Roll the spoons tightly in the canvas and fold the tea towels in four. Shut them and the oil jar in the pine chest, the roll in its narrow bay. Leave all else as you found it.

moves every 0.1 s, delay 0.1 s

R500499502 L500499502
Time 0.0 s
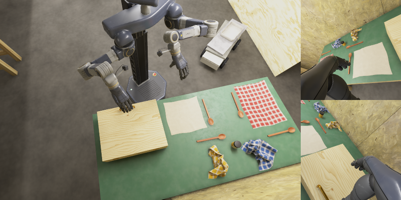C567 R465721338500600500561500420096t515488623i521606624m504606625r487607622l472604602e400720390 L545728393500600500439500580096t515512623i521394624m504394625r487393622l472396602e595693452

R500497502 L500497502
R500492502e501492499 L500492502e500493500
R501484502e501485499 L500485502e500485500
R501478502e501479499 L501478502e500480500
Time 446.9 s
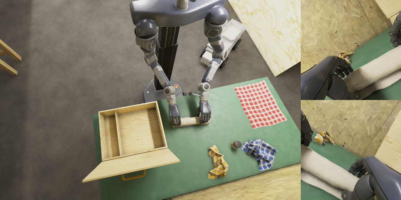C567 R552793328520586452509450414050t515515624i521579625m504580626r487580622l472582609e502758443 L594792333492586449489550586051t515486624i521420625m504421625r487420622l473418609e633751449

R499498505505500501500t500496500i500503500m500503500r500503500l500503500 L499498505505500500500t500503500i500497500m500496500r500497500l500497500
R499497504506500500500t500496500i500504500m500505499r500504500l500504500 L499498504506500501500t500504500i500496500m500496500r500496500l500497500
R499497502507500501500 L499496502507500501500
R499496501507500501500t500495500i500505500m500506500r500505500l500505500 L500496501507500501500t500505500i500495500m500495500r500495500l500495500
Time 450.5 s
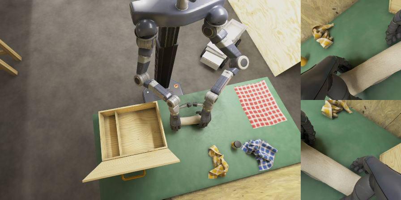C567 R552795327511598518512517402082t515498625i521595625m504596625r488596621l472597606e485755397 L592795332484598515488483598084t515502624i521404625m504404625r487404621l472405607e648724409

R499500501t500503500i500498500m500498500l500499500 L500500501t500496500i500502500l500499500
Rt500499500i500501500m500499500 Lt500501500m500501500
Ri500501500
Rt500499500i500499500r500497500l499501500 Lt500499500i500502500m500503500r500503500l500501501
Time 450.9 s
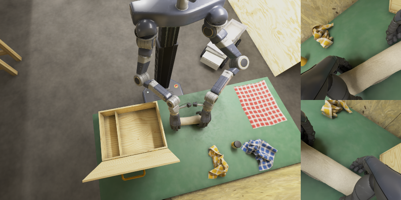C567 R551795327511598518512517402079t515499625i521594625m504594625r488595621l473592608e485755397 L592795332484598515488483598079t515500625i521406625m504406625r487405621l472404607e648724409

Rt500505500i500496500m500498500 Lt500495500m500501500l500502501
Rt500502500i500498500 L499500500t500498500i500502500m500502500l500502501
R500500501t500503500i500498500 Lt500497500i500502500
Rt500499500i500501500 Lt500501500i500501500
hold
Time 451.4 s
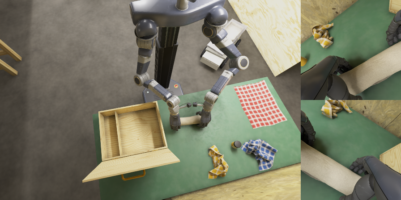C567 R552795327511598518512517402075t515502625i521592625m504592625r488593621l472593608e485755397 L592796332484598515488483598074t515497625i521409625m504408625r487408621l472407608e648724409

Rt500502500i500498500m500497500r500497500l500498501 Lt500499500i500502500m500503500r500502500l500502501
Rt500504500i500497500m500499500 Lt500496500m500501500
Rt500502500m500498500 Lt500498500m500502500r500502500
Rt500503500i500498500m500498500 Lt500496500i500503500
Ri500497500m500497500r500497500l501498501 Lt500499500m500504500r500503500l500503501
R499500501t500503500m500499500 Lt500497500m500501500
Rt500501500m500498500 L500500501t500499500m500502500
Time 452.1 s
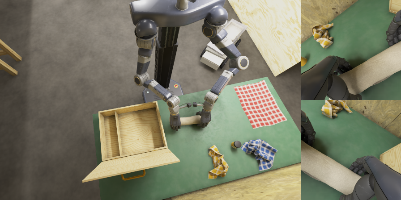C567 R552795327511598518512517402066t515506625i521587625m504588625r488588621l472590609e485755397 L592796332484598515488483598066t515493625i521413625m504412625r487411621l472410609e648724409

Rt500503500i500498500 Lt500497500i500502500r500506500l500504500
Ri500498500m500496500r499498500l500497500 Lt500498500i500503500m500504500r500503500l500502500
Rt500503500i500498500m500499500 Lt500497500m500501500r500505500l500504500
Rt500501500m500498500 Lt500492500i500504500m500502500r500504500l500503500
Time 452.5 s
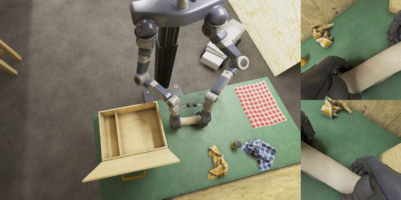C567 R551796327511598518512517402062t515509625i521585625m504587625r488587621l473589609e485755397 L592796332484598515488483598062t515491625i521415625m504413625r487416621l472414609e648724409

Rt500504500i500497500 Lt500488499i500506500m500503500l500504500
Rt500502500m500497500r500497500l500498500 Lt501489499i500506500m500504500r500503500l500503500
R500500501t500503500m500499500 Lt501491499i500507500m500506500r500505500l500504500
Rt500507499i500496500m500497500r500493500l500494500 L500500501m500505500r500506500l500506500
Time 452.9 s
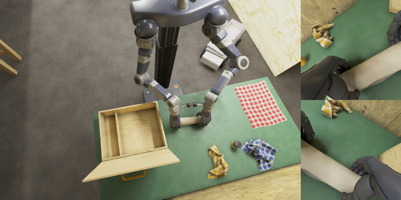C567 R551796327511598518512517402056t515512625i521583625m504584625r487584621l473585609e485755397 L592796332484598515488483598046t516480624i521421625m504418625r487420621l472419610e648724409

Rt500501500i500499500m500499500 Lt500498500i500504500m500505500r500506500l500506500
Rt500498500m500498500r501500500l500501500 Lr500506500l500505500
Rt500499500i500499500m500497500r501500500l500501500 Lt499500500i500502500m500503500l500503500
R499500501t500504500i500498500m500499500r500497500l500497500 Lt499502500i500500499m500501500r500501500l500500499
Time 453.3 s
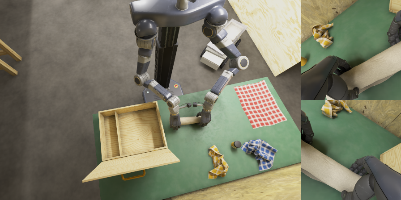C567 R552796327511598518512517402053t515514624i521581625m504582625r487579621l473581609e485755397 L592796332484598515488483598040t516478624i521425625m504423625r487426621l472425610e648724409

R499500501501500499500t500510499i500495500m500499500 L499500501t499505500i500497500m500499500r500496500l500495500
Rt500513499i500494500m500498500r500496500l500496500 Lt500506500i500495500m500497500r500493500l500492500
R499499501500500500500t500509499m500497500r500497500l500497500 Lr500494500
Rt500505500m500497500r500496500l500497500
